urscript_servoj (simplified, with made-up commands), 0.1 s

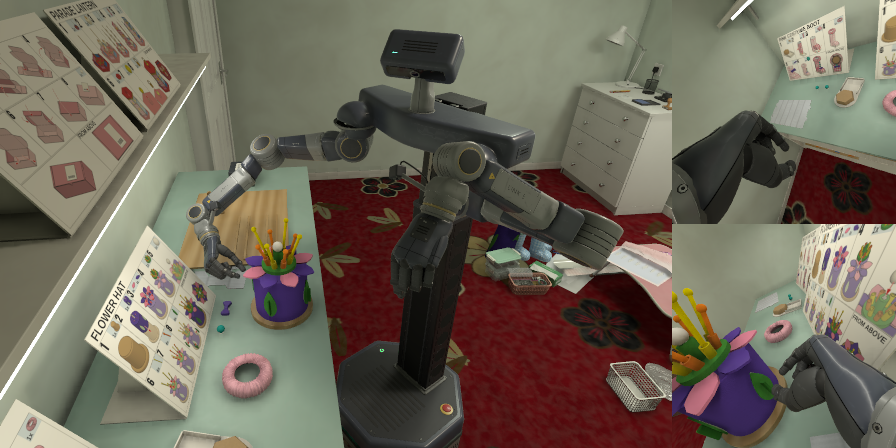R joints 51 75 -117 46 -11 76 134, 501 -225 926, -49 72 -49, 83 56 0, 7, tips 15 31 124, 15 63 125, 6 43 74, -10 40 66, -21 39 59. L joints 81 100 -52 106 85 -95 40, 429 360 1219, 0 0 -100, -97 -25 0, 6, tips 15 -31 124, 16 -62 125, 6 -43 74, -10 -40 66, -21 -39 59. Torso joints 615. Base. Camera 900 771 1730, -51 -68 -53, -80 61 0
right: servoj([0.8860, 1.3079, -2.0438, 0.7965, -0.1873, 1.3350, 2.3426])
right: rq_move(236)
right: set_thumb([0.015, 0.031, 0.124])
right: set_index([0.015, 0.063, 0.125])
right: set_middle([0.006, 0.043, 0.074])
right: set_ring([-0.010, 0.040, 0.066])
right: set_little([-0.021, 0.039, 0.059])
left: servoj([1.4160, 1.7388, -0.9144, 1.8489, 1.4849, -1.6620, 0.7001])
left: rq_move(238)
left: set_thumb([0.015, -0.031, 0.124])
left: set_index([0.016, -0.062, 0.125])
left: set_middle([0.006, -0.043, 0.074])
left: set_ring([-0.010, -0.040, 0.066])
left: set_little([-0.021, -0.039, 0.059])
set_torso([0.615])
set_base([0.000, 0.000, 0.0000])

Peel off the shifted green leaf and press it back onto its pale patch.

right: servoj([0.8857, 1.3928, -2.0287, 0.7823, -0.1555, 1.3978, 2.3987])
right: set_thumb([0.015, 0.030, 0.124])
right: set_index([0.015, 0.062, 0.125])
right: set_little([-0.022, 0.039, 0.059])
left: servoj([1.4158, 1.7399, -0.9134, 1.8477, 1.4857, -1.6626, 0.6994])
left: rq_move(236)
left: set_thumb([0.015, -0.032, 0.124])
left: set_index([0.015, -0.063, 0.125])
set_base([0.000, 0.000, 0.0001])
